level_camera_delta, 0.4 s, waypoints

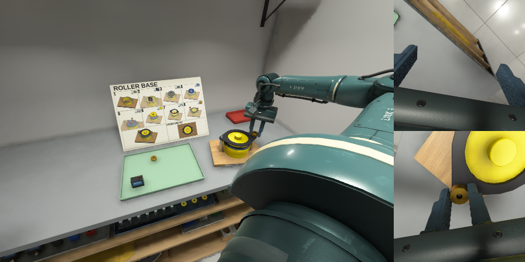R 244 383 537, 0 100 0, -88 0 48, 24. L -372 172 116, 0 100 0, -67 0 -74, 110. Base. Head -48 35. Camera 496, 0 57 82, 100 0 0

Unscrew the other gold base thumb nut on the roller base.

R500500499499409500514 L500500500 B500500500
